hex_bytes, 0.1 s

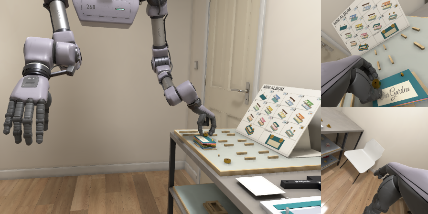R -288 162 601, 0 100 0, 23 0 -97, 96, tips 15 -12 123, 26 105 124, 5 106 125, -16 106 122, -40 102 103. L 218 290 1143, 0 100 -1, -91 -1 -42, 31, tips 15 -24 124, 23 -70 126, 5 -70 125, -11 -40 66, -27 -38 59. Base. Camera 1154, 0 15 99, 100 -3 0

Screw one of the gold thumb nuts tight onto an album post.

8008008008008008000008008008008008008008008008008008008008008008007FE7FB7FF7FC7FD53AAD6800800800800800800800800800800800800800800800800800800
